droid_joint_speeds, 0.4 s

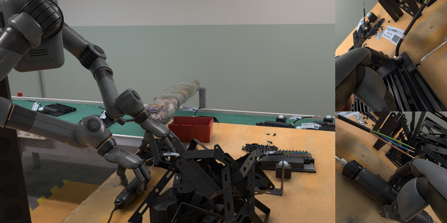R joints -54 12 -1 116 -30 -34 64, 237 -442 20, 7 -11 -99, 72 -68 13, 36, tips 17 20 123, 26 72 124, 6 73 124, -15 70 122. L joints 53 -5 -99 69 13 -52 72, 397 -263 26, 6 5 -100, -72 70 -1, 96, tips 16 21 117, 30 -114 120, 6 -112 123, -19 -113 118. Torso joints 726. Camera -106 -1465 591, 39 87 -30, 91 -42 -4

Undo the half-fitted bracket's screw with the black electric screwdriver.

[0.02, -0.01, -0.01, 0.00, -0.01, -0.02, 0.00, 0.78, 0.000, 0.000, 0.000, 0.000, 0.000, 0.000, 0.000, 0.000, 0.000, 0.000, 0.000, 0.000, 0.00, 0.00, 0.00, 0.00, 0.00, 0.00, 0.00, 0.00, 0.000, 0.000, 0.000, 0.000, 0.000, 0.000, 0.000, 0.000, 0.000, 0.000, -0.002, 0.000, 0.000]
